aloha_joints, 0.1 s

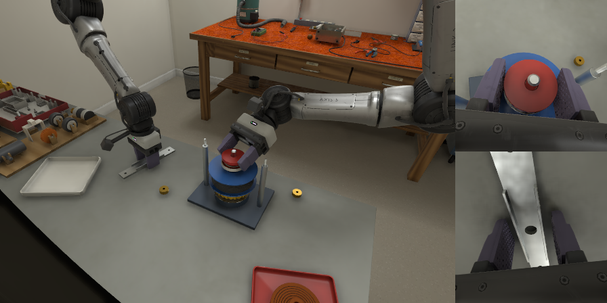R joints 22 53 -99 108 17 -55 -92, 158 -263 14, 0 0 -100, -4 -100 0, 46. L joints -29 21 -70 108 -85 -66 -90, 103 22 141, 88 -9 -47, -10 -100 0, 56. Torso joints 755. Base. Camera 494 321 531, -62 -50 -61, -64 77 2
[-0.504, 0.370, -1.222, 1.880, -1.483, -1.151, -1.564, 0.60, 0.378, 0.917, -1.729, 1.892, 0.301, -0.964, -1.604, 0.49, 0.755, 0.000, 0.000, 0.000]

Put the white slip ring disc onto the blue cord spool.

[-0.504, 0.369, -1.220, 1.880, -1.479, -1.151, -1.569, 0.49, 0.380, 0.915, -1.730, 1.891, 0.307, -0.968, -1.607, 0.49, 0.755, 0.000, 0.000, 0.000]
